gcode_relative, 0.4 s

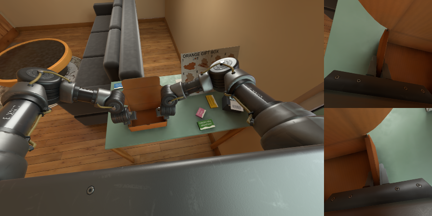R 497 -60 23, 39 3 -92, 6 -100 0, 9. L 481 164 36, 41 2 -91, 7 -100 0, 10. Base. Head -6 58. Camera 113 -6 707, 53 -6 -85, -10 -99 0

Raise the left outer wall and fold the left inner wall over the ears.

T1 G91 G1 X0.0 Y0.0 Z0.0 A0.0 B0.0 C0.0 S7.4
T2 G91 G1 X-0.3 Y0.4 Z-10.2 A0.3 B0.0 C0.1 S8.6
